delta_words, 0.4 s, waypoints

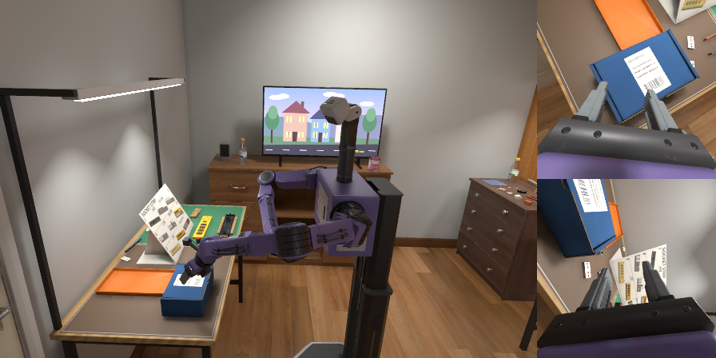R -169 749 1262, -98 21 1, -21 -98 1, 50. L -276 740 1038, -48 79 37, 62 0 79, 60. Base. Camera 1687, 1 32 95, 100 -2 0

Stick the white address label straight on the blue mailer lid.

R right 0 tipaway 0 L up 9 near 23 cw 3 B500500499
